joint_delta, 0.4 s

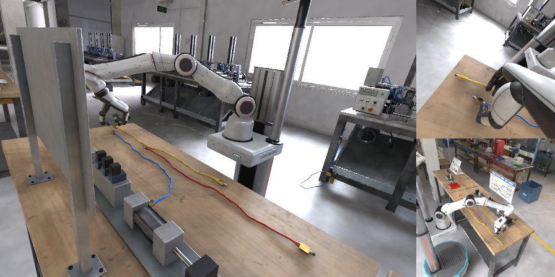R joints 33 55 52 -62 121 115, 550 -436 46, 9 -14 -99, -99 9 -10, 19, tips 24 38 154, 24 95 157, 9 62 105, -14 57 94, -31 55 85. Torso joints 518. Base. Camera 1015 669 445, -69 -64 -35, -70 70 11

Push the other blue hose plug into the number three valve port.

R499509513517468527501t500500500i500500500m500500500l500500500 B500500500
